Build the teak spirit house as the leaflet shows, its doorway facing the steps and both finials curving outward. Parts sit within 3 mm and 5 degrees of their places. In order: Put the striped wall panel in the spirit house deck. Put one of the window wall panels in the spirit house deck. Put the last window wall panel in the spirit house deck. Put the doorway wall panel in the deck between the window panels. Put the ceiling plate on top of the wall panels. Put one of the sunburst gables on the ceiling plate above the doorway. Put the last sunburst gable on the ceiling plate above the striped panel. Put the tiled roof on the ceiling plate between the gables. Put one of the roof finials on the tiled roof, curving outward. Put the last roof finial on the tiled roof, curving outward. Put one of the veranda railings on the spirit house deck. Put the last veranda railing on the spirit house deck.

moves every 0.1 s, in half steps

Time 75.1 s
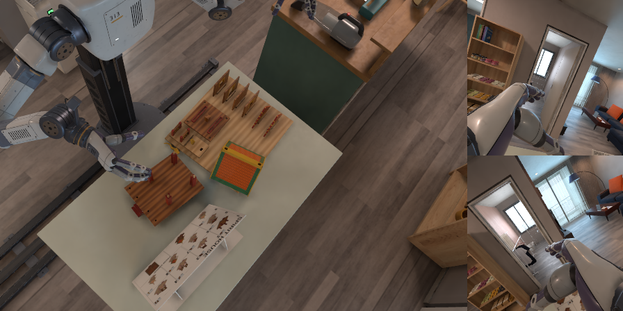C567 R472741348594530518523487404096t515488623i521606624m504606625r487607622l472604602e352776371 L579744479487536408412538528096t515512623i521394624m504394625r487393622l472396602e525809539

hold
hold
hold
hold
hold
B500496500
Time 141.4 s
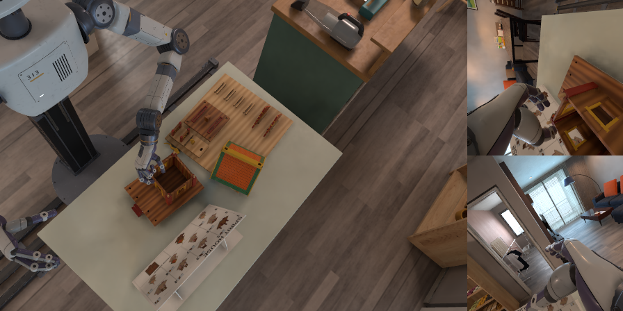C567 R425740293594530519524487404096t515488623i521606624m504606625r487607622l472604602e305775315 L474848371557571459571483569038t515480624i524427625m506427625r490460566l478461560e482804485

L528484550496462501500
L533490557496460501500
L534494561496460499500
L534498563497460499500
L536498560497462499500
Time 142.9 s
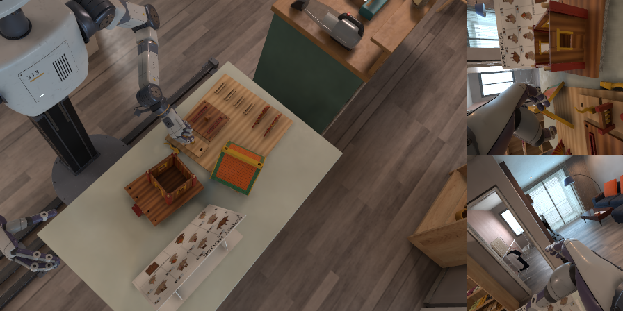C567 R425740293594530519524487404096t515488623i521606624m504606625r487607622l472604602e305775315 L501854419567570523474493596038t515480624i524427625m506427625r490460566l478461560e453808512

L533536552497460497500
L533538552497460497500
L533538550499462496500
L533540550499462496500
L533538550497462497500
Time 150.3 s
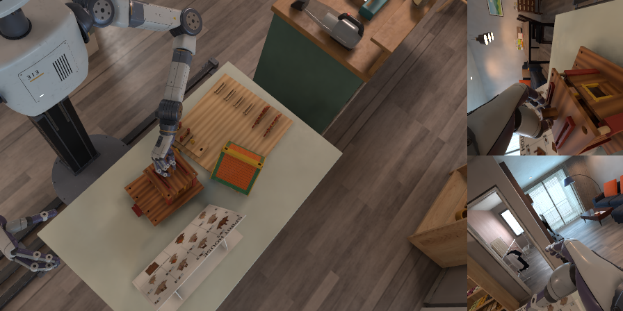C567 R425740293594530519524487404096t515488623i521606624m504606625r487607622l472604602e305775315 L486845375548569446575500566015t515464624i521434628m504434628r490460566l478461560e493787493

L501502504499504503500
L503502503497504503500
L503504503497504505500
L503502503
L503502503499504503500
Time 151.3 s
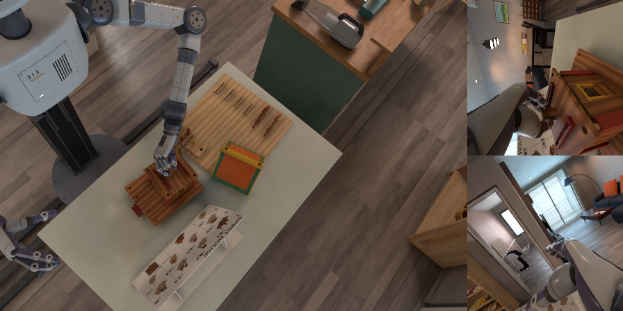C567 R425740293594530519524487404096t515488623i521606624m504606625r487607622l472604602e305775315 L487848376542570442578505562015t515464624i521434628m504434628r490460566l478461560e496781492

L500510500
L500512500
L498512501
L500508500
hold
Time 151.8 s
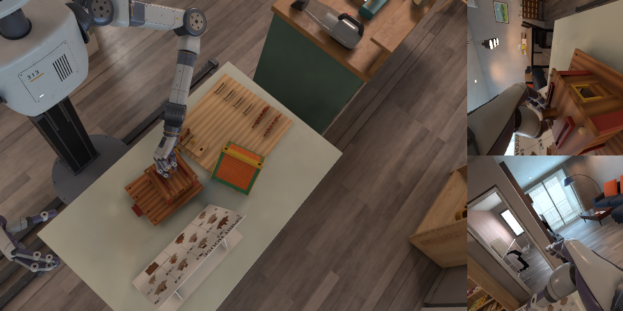C567 R425740293594530519524487404096t515488623i521606624m504606625r487607622l472604602e305775315 L486851376542570442578505562015t515464624i521434628m504434628r490460566l478461560e496782491

hold
Lt498499500
Lt499499500i500502500m500504499
Lt500499500i500499500m500499500
L501500502t501501499i500497500m500497500
L499498503t501503500i499495500m500495500
L495486506t500511499i500491498m500490498
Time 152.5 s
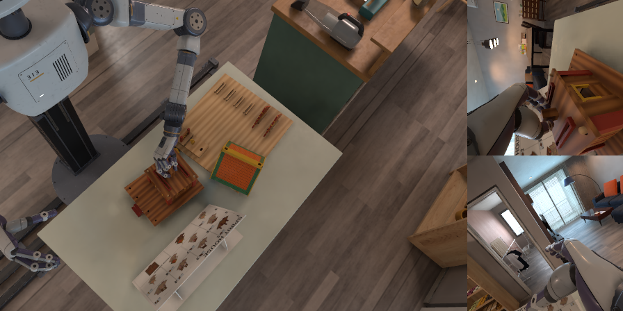C567 R425740293594530519524487404096t515488623i521606624m504606625r487607622l472604602e305775315 L486851376542570442578505562023t515468625i521430628m504430628r490460566l478461560e496782491

L491468511t500513500i501493498m501493498
L486448517500496500500i502496499m502497498
L486438523500490500500i502500500
L505452534502478499500m501501499
L530476543504468499500i501502499m501501499
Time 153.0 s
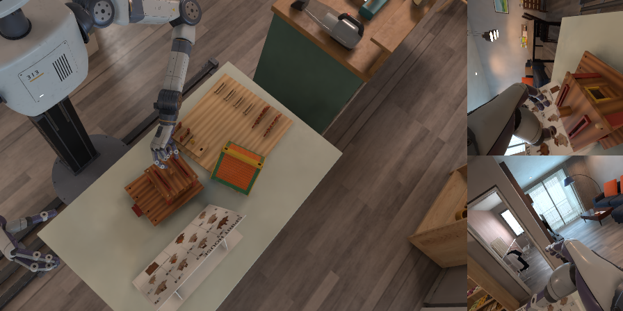C567 R425740293594530519524487404096t515488623i521606624m504606625r487607622l472604602e305775315 L486839383548570448571504570039t514480624i523426626m506426626r490460566l478461560e491783501

L553498548504464499500
L567510552503462497500
L571518553503460497500
L574522554504460499500
L576524554504462499500
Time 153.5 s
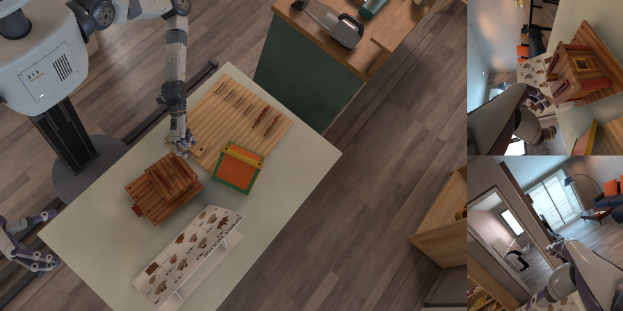C567 R425740293594530519524487404096t515488623i521606624m504606625r487607622l472604602e305775315 L504842398564571470543501590038t515480624i524427625m506426625r490460566l478461560e482785512

L576524554503462497500
L576522554503460497500
L576522554506460498500
L576522554506462498500
L576522554504462499500
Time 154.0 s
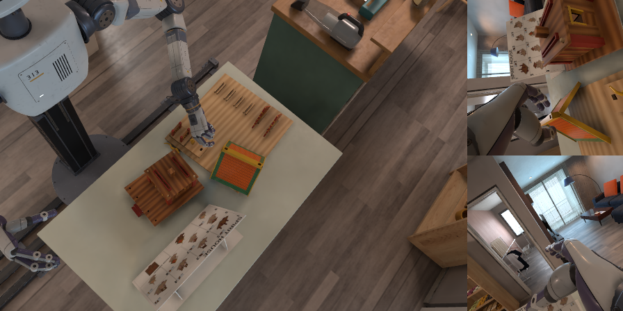C567 R425740293594530519524487404096t515488623i521606624m504606625r487607622l472604602e305775315 L525848413571570496509497600038t515480624i524427625m506426625r490460566l478461560e476789515

L578522553504460499500
L578522553504460501500
L578522553504462501500
L578522553504462501500
L579522552504462501500
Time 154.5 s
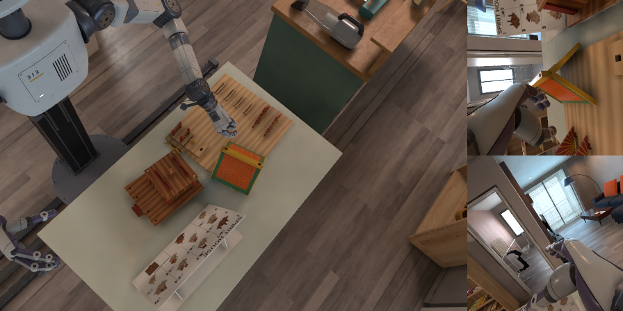C567 R425740293594530519524487404096t515488623i521606624m504606625r487607622l472604602e305775315 L545854428567571523474493596038t515480624i524427625m506426625r490460566l478461560e473795512

L578522553504462501500
L578520553504462501500
L578522553504460501500
L582520554504460501500
L579522552504462501500
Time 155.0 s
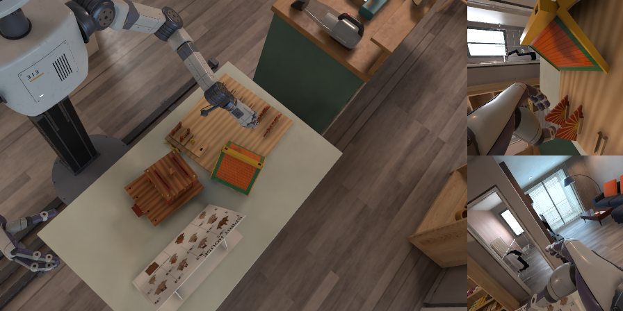C567 R425740293594530519524487404096t515488623i521606624m504606625r487607622l472604602e305775315 L566859443553570547442489581038t515480624i524427625m506426625r490460566l478461560e475801503

L574522550504466501500
L564522545504470501500
L547520536502480499500
L528518523500490500500
L512512511
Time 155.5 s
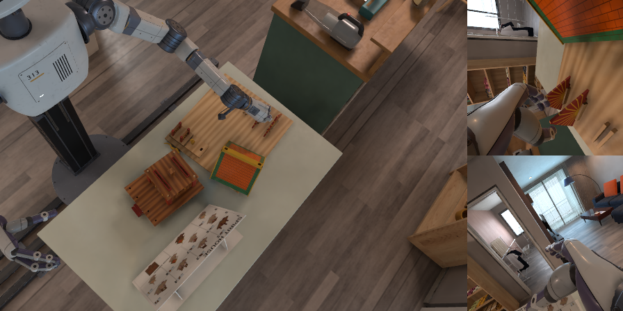C567 R425740293594530519524487404096t515488623i521606624m504606625r487607622l472604602e305775315 L578865453542570558428487568038t515480624i524427625m506426625r490460566l478461560e479803492

hold
L500500500
hold
L503502501t500496500i500504500m500504500
L506510506t501494499i500502500m500502500l500500499
L508520512501498497500t500496500i500503500m500504500
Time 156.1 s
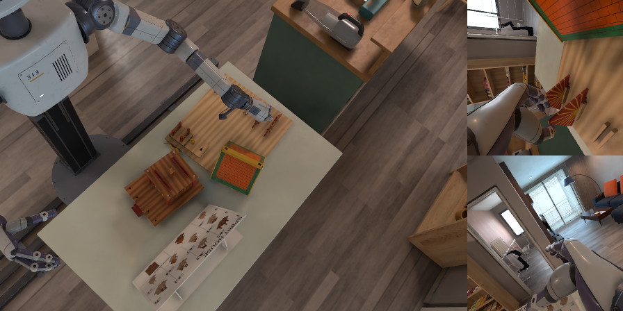C567 R425740293594530519524487404096t515488623i521606624m504606625r487607622l472604602e305775315 L579866454542569558428487568032t515476624i524429625m506429625r490460566l478461559e479803491

L511526515t501493499i500503500m500503500r500500499
L511528515500500500500t500501500i500501500m500501500r499500500l501500500
L511526515t500493499i500503500m500503499r500500499
L509524514t500503500i500499500m500499500r500500501
hold
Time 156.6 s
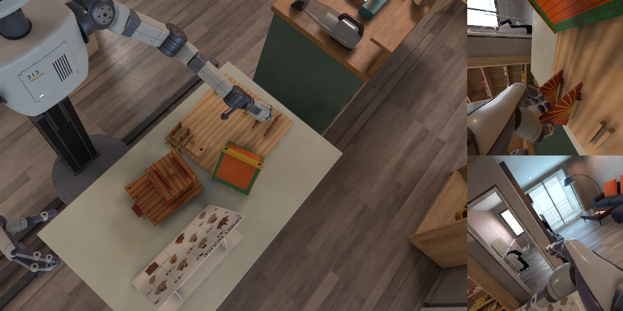C567 R425740293594530519524487404096t515488623i521606624m504606625r487607622l472604602e305775315 L582873458542569559427487568026t515472624i524432625m506431625r490460566l479461559e480804488

L503504501m500499501
L500500500
hold
Lt500494500i498504500m498506500
Lt500491500i498506499m498508497
Lt500490500i499506499m498509497
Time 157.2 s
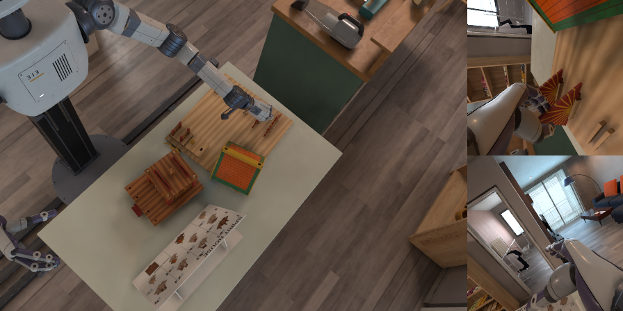C567 R425740293594530519524487404096t515488623i521606624m504606625r487607622l472604602e305775315 L582873458542569558427487568021t515471624i522434625m505436625r490460566l479461559e480805488

Lt501489500i500507499m499508497
Lt502488499i500506499m500507498
Lt502488498i499506499m500507498
Lt502490498i499506499m501507498
Lt502486495i499506499m501507497
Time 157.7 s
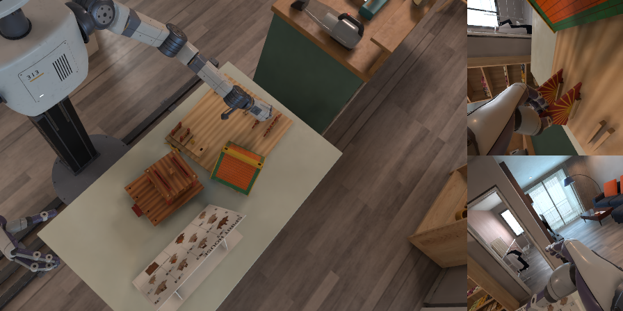C567 R425740293594530519524487404096t515488623i521606624m504606625r487607622l472604602e305775315 L582873458542569558427487568002t517460624i522441624m504444622r490460566l479461559e480805488

Lt502481492i499507498m501508495
Lt502479491m500508495
Lt501478490
Lt501478489
Lt501478489
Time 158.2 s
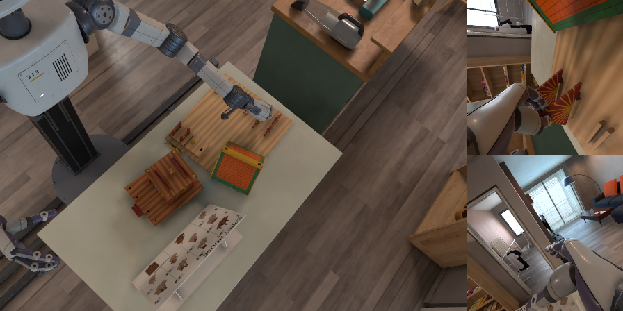C567 R425740293594530519524487404096t515488623i521606624m504606625r487607622l472604602e305775315 L582873458542569558427487568000t517458624i521441624m504444622r490460566l479461559e480805488

L502498499
L502484499
L499466498
L497442497499508498500
L487428492500516500500e505464561
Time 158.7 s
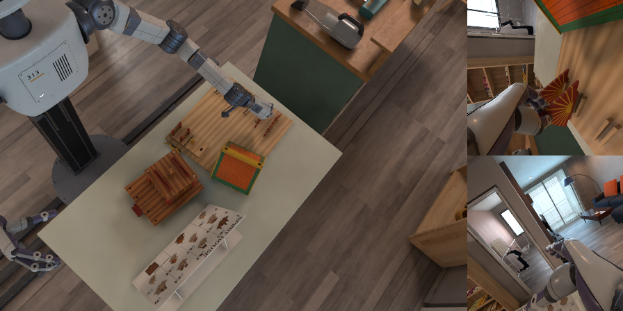C567 R425740293594530519524487404096t515488623i521606624m504606625r487607622l472604602e305775315 L581866458544569557429488569000t517457623i521440625m504444622r490460566l479461559e480802492

L465428475500526500500
L439438454500534500500
L425446442500536500500
L422450439501536502500
L421452437501536502500
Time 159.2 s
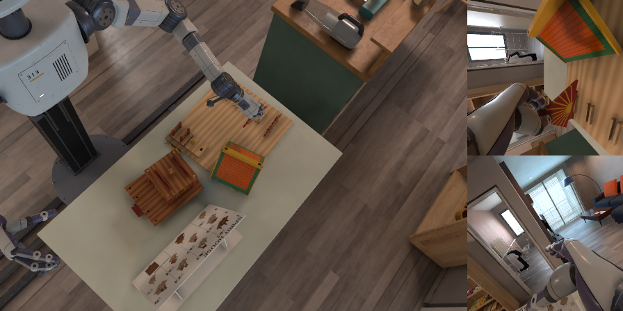C567 R425740293594530519524487404096t515488623i521606624m504606625r487607622l472604602e305775315 L567850446559569543451488586000t517457623i521440625m504444622r490460566l479461559e479793509

L423454436501538502500
L421454437501538502500
L424454438498536501500
L422456439498536501500
L421458437500538500500
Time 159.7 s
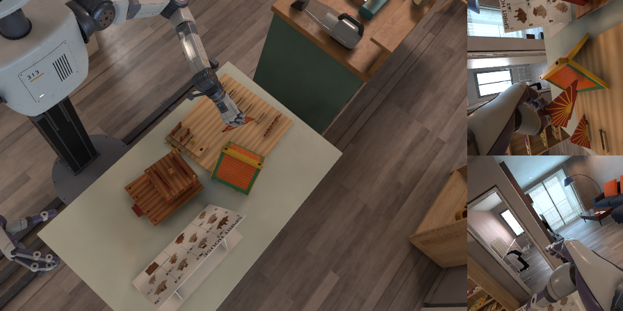C567 R425740293594530519524487404096t515488623i521606624m504606625r487607622l472604602e305775315 L547838428569569521482488598000t517457623i521440625m504444622r490460566l479461559e480784516

L423460436500536500500
L423464434501536502500
L420470433501538502500
L420474433500538500500
L418478434498538501500
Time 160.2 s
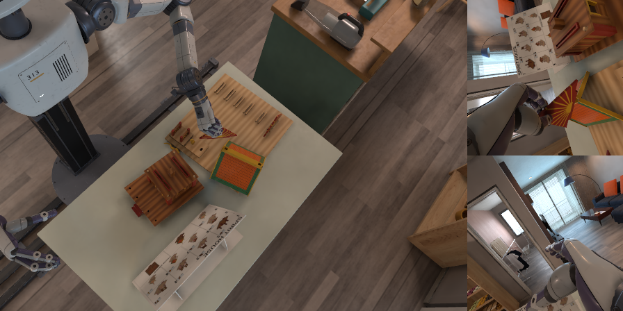C567 R425740293594530519524487404096t515488623i521606624m504606625r487607622l472604602e305775315 L526829410572569498516487598000t517457623i521440625m504444622r490460566l479461559e483781515

L418480434499536503500
L419486431501536502500
L419490429500538500500
L419494431500538500500
L419494431498536501500
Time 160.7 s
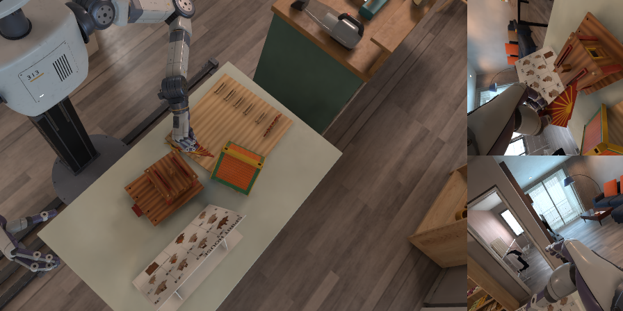C567 R425740293594530519524487404096t515488623i521606624m504606625r487607622l472604602e305775315 L505825392567569474547487587000t517457623i521440625m504444622r490460566l479461559e486787506

L419494431499536503500
L418496432501536502500
L419498431500536500500
L425504434500536500500
L442518449500534500500
